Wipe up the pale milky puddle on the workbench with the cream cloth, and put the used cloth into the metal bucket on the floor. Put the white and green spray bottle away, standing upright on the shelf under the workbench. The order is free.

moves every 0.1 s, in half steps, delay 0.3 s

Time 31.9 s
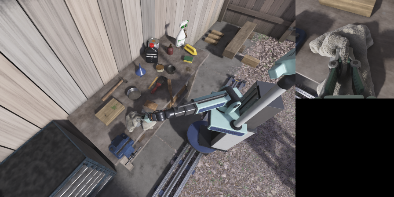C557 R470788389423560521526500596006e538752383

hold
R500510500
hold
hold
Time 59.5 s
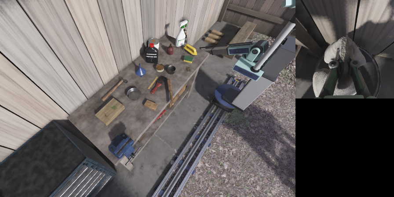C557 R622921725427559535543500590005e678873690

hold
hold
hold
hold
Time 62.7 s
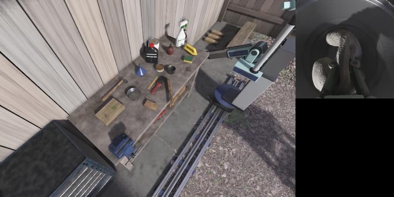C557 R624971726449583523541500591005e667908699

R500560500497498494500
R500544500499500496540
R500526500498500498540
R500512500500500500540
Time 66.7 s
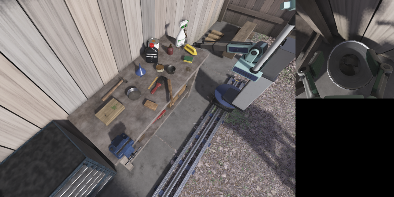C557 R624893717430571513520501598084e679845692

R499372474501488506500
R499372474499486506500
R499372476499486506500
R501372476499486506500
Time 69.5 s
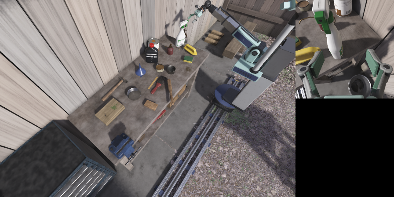C557 R616742676423556469463500593084e676718677

R482430465500490502500
R489460478
R495482491
hold
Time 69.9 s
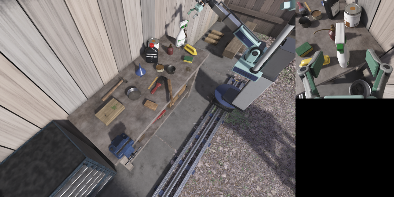C557 R611721665426555461454500589084e671702673

hold
hold
R493516495500500500492
R485534490
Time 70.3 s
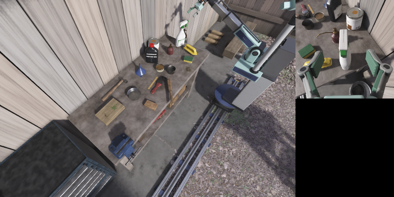C557 R610718664426555460452500588084e669698672

R474558482498500502500
R465572477498502502500
R457580472
R451578471500502502500
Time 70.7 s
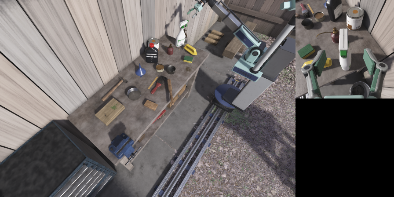C557 R609720663426555460452500588076e668700671

R451568471500502502500
R451558471
R455544474
R459534478
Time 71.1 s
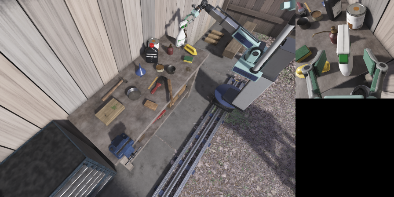C557 R601735658425553460453501588076e663712667

R468522484
R477514489
R489510492
hold
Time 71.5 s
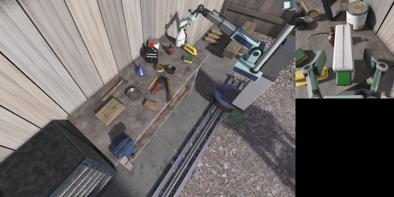C557 R593742654425553460454501589076e656720663

hold
hold
R500498502502502500460
R498498502502502500460
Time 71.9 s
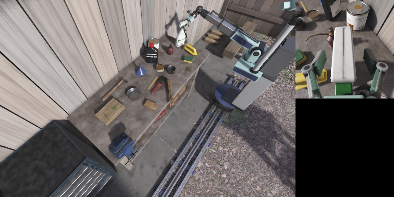C557 R591744652425553460454501589076e654721662

R498498502502502500460
R500500500500500500460
R500500500500500500460
R500500500500500500490
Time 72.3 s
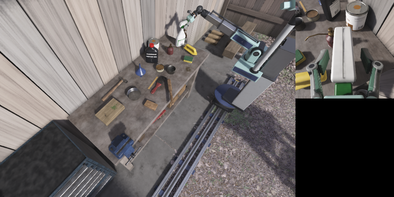C557 R591744653425553461454500589066e654721661

R500500500498500500490
R500500500498500500490
hold
R500500500
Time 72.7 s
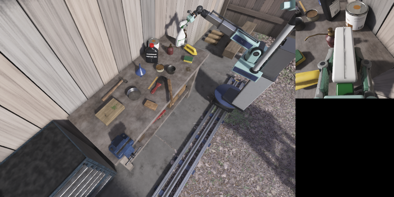C557 R591744652425553462454499589037e654721661

hold
hold
R500480500
R500458500
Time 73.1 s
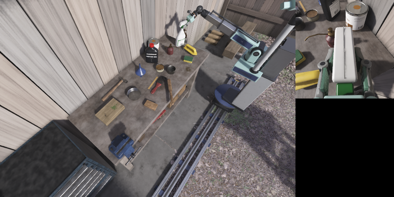C557 R591744652425553462454499589037e654721661

R502424500
R504400501
R504386501
R506386501499502504500
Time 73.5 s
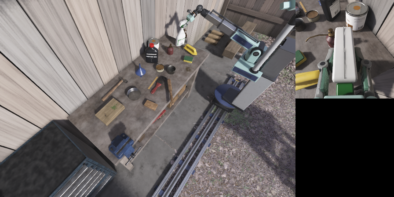C557 R590741653425554461454501589037e653719661

R515388496499506504500
R527394492499510504500
R545404484500518502500
R562418476498526502500
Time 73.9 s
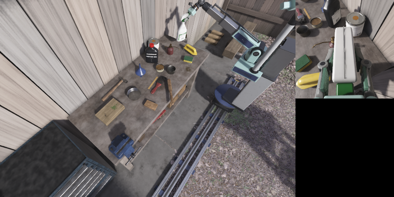C557 R591725653425554462455500589037e653704662

R577436470498532502500
R589452468498536502500
R593464466500538502500
R593472466500538502500
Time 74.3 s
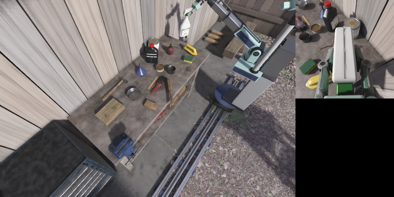C557 R599707650421554471466500594037e660689656

R579478470499534504500
R559484478500526502500
R536490489
R517494494500506502500
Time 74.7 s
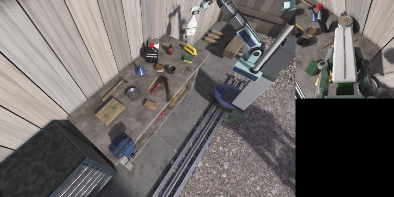C557 R614701644416554490488500599037e678685641

hold
hold
hold
hold
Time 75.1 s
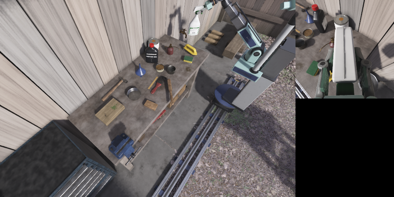C557 R620700642415553497497500600037e686685634

hold
R502494498
hold
hold
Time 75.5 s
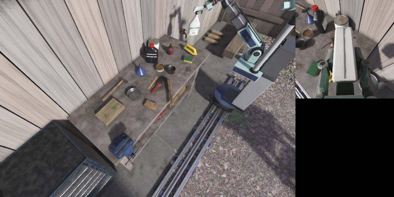C557 R620700642415553497497500600037e686685633

B500502502
B500507506
B499514513
B499521521
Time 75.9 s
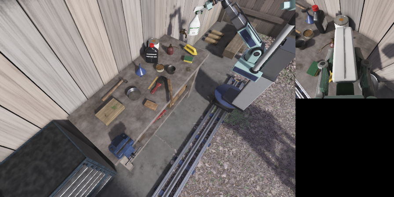C557 R620700642415553497497500600037e686685633

B499529528
B499536534
B500543540
B502549545
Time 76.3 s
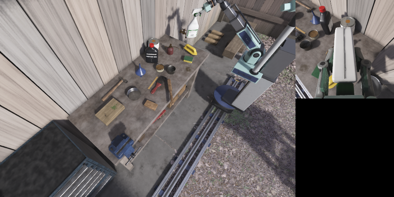C557 R613700628416553493492500600037e680685625

B504554550
B506559554
B509563558
B512567561
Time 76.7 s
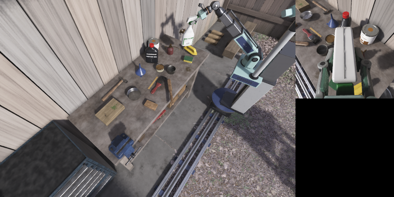C557 R597700597417553484482500598037e663685598

B515569563
B519569564
B523568564
B526566564
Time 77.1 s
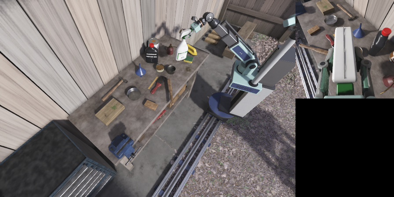C557 R571700537421553468463500593037e639685557

B528564563
B530560561
B531555558
B531550554
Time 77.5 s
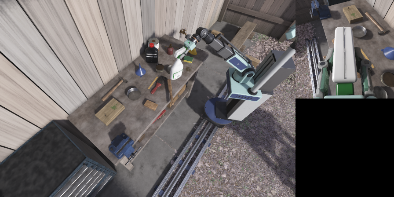C557 R555700484428553456448500585037e616685509

B530544549
B529538545
B526532539
B523527533
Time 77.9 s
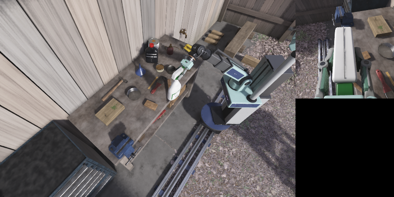C557 R544700430437553444434500575037e600685465

B519521527
B514515521
B509509513
B504504506
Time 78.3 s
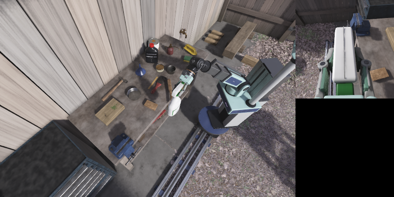C557 R540700391445553436425500566037e591685436

hold
hold
hold
hold
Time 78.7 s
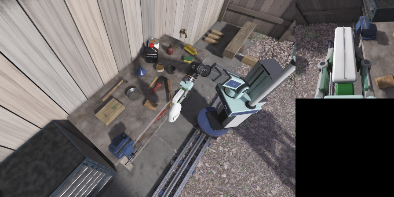C557 R539700382447553434422500563037e589685426

hold
hold
R501520502
R501548502500502500500
R501584502500504500500
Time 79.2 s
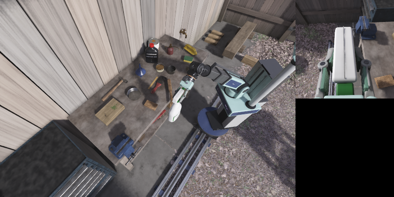C557 R539700382447553434422500563037e589685426

R501606502500504500500
R503620501500504500500
R501626502500504500500
R502626503502504499500
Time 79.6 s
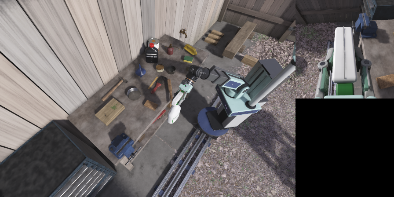C557 R539710382446553435423500564037e589692426

R502626503501506497500
R502624503
R501626502502504499500
R501626502502504499500
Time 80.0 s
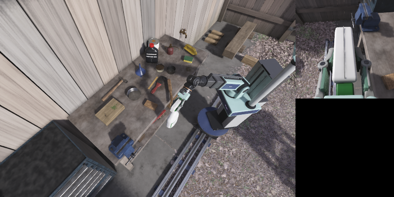C557 R539730382444552435425500566037e592712426

R502626503502506499500
R502624503
R502624503501504497500
R501626502502504496500
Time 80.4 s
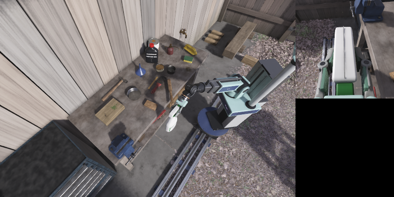C557 R538755381442552437427500568037e594732425

R501626502502506496500
R501626502502506499500
R502624503
R502624503502504499500
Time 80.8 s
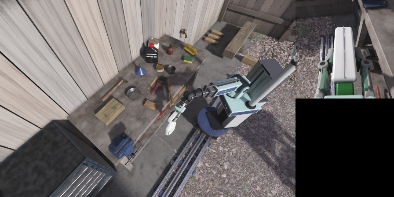C557 R538775382440552439428500570037e595751425

R502624503502504496500
R501626502502504496500
R501626502501504497500
R501626502502506499500
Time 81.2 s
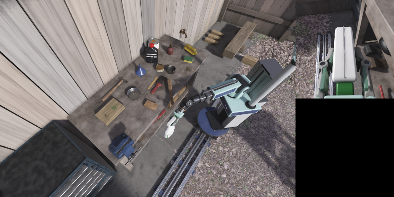C557 R538801382438552441431500572037e597769425

R502624503
R502624503503504498500
R501624502501504497500
R501626502501504497500
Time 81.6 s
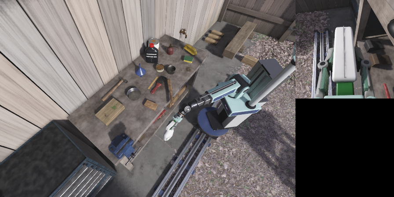C557 R538821381437552442433500574037e597788423

R501626502501506497500
R502626503
R502624503502508499500
R502622503502516499500
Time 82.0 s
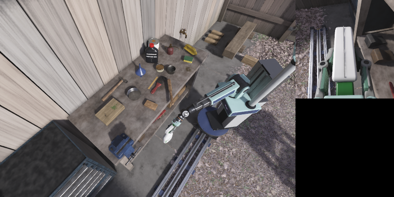C557 R537847381435552444435500576037e596807422

R501620504501528497500
R501614504501536497500
R501608504501542497500
R502604506499542498500
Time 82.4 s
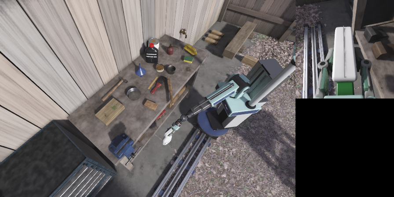C557 R537869381431552449441499580037e596826420

R501600509499542498500
R495580518500544500500
R486552526500544500500
R478524536500544500500
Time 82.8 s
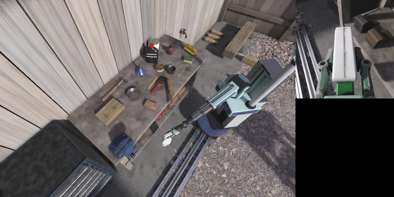C557 R536886381422553465459500591037e599842411

R473504542498544501500
R471496543498544501500
R473494542498542501500
R477494534500534500500
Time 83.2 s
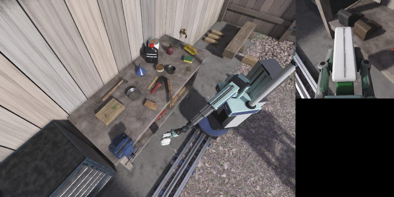C557 R533898386416553490488500599037e599853403

R484494527500526500500
R491494515
R497494507498508501500
hold
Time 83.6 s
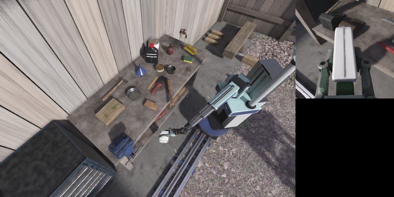C557 R529898393416553508510500600037e594854399

hold
R502496499501500502500
hold
hold
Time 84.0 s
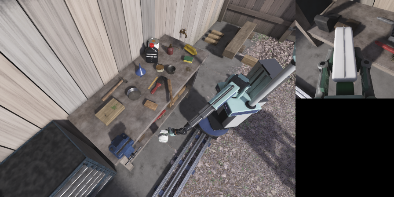C557 R528898395417554514517500599037e593854398

R483498514500506500500
R459502529500512500500
R429508549501520502500
R411512561499526503500
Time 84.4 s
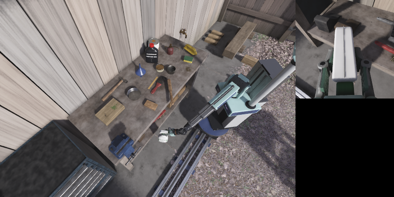C557 R528898395416553514517500599037e593854398

R399512569499528503500
R397510572500526500500
R395506574501520502500
R396504575501518502500
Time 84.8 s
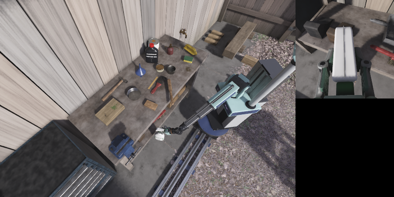C557 R515901403419553524529500596037e582856399

R398502574501514502500
R401502572500514500500
R411502565500512500500
R423502558498510501500
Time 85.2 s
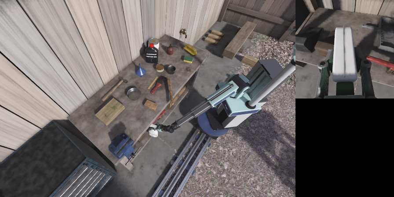C557 R499903415422553534540500592037e563860404

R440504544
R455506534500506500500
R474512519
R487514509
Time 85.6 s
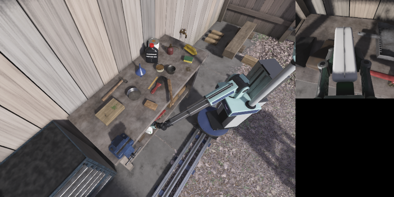C557 R482904426425553540547500588037e546862411

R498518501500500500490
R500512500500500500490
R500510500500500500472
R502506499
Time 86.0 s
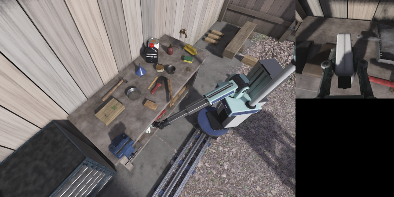C557 R476906431426553542549500587027e539864414

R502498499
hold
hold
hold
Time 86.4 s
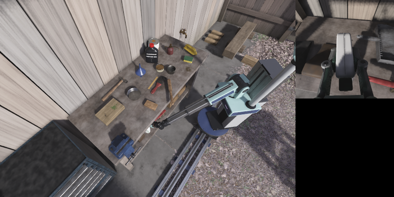C557 R476907431426552542549500587027e539865414

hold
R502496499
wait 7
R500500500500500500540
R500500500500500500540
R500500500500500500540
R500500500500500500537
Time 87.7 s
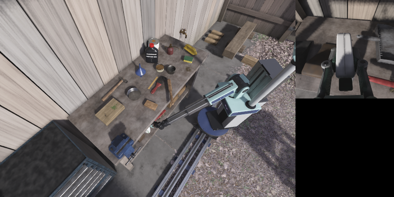C557 R476907431426552542549500587027e539864414

hold
hold
R502500499
R516498492
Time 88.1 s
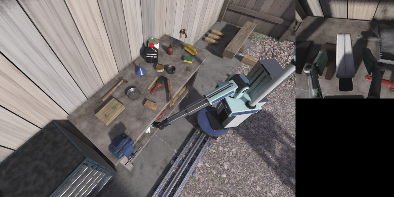C557 R476906431426552542549500587072e539864414

R535496480
R562492464
R582488453500498500500
R595484445500496500500
R598484441499494498500
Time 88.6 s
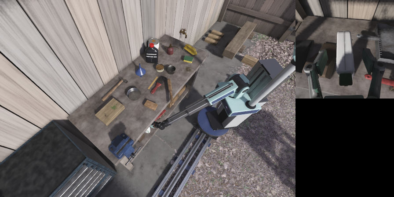C557 R479906430426552542549500587072e542864412

R598486438499492498500
R595488437499488498500
R596488435500486500500
R591488435500486500500
